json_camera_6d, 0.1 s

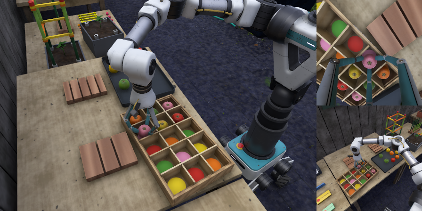R -51 88 862, -1 70 71, -70 -51 50, 42, tips 0 -27 199, 24 14 199, -25 14 200. Base. Camera 736, 1 -70 -71
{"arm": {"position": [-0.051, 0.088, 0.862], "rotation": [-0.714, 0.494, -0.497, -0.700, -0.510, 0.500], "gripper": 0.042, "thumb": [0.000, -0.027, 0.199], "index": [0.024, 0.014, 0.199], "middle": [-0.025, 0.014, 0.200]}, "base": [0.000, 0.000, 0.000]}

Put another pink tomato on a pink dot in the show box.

{"arm": {"position": [-0.051, 0.085, 0.859], "rotation": [-0.714, 0.493, -0.497, -0.700, -0.510, 0.500], "gripper": 0.045, "thumb": [0.000, -0.028, 0.199], "index": [0.026, 0.015, 0.199], "middle": [-0.025, 0.014, 0.199]}, "base": [0.000, 0.000, 0.000]}
